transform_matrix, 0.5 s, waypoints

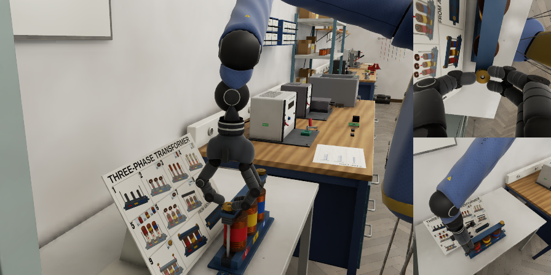R 480 216 168, -1 1 -100, -96 -28 0, 19, tips 0 -22 158, 15 19 160, -15 20 161. Base. Camera 64 910 551, 55 -79 -26, -82 -57 1
matrix: 0.283 -0.959 -0.005 0.480 -0.959 -0.283 0.008 0.216 -0.009 0.003 -1.000 0.168; gripper: 0.019; thumb: 0.000 -0.022 0.158; index: 0.015 0.019 0.160; middle: -0.015 0.020 0.161
base: 0.000 0.000 0.000

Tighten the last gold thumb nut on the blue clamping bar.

matrix: -0.604 -0.797 -0.005 0.480 -0.797 0.604 0.005 0.214 -0.001 0.007 -1.000 0.167; gripper: 0.004; thumb: 0.000 -0.017 0.156; index: 0.015 0.012 0.157; middle: -0.015 0.014 0.157
